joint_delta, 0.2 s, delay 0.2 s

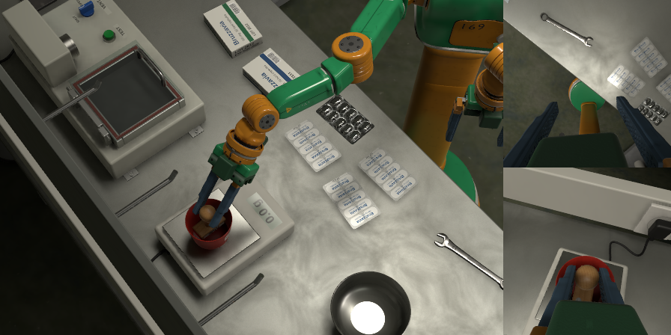R joints 98 14 100 41 94 49 152, 543 -498 150, 56 -38 -73, -55 -83 1, 31. L joints 128 -15 -111 33 135 -106 47, 381 -26 256, 0 0 -100, 0 -100 0, 80. Torso joints 837. Camera 1179 -299 1570, -46 -8 -88, -13 99 -2

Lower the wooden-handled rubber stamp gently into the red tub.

R474495521516523473475499
